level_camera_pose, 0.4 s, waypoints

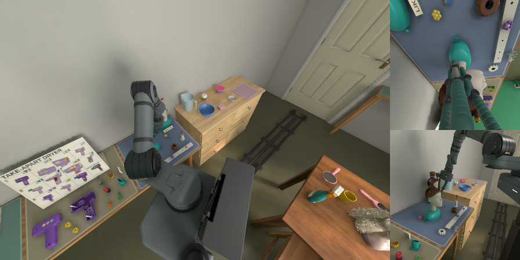R -314 816 584, -30 96 -1, 89 27 -36, 17. Base. Camera 978, 0 79 61, 100 0 0
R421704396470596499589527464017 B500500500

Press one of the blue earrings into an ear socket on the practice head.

R420704395472596499590526464000
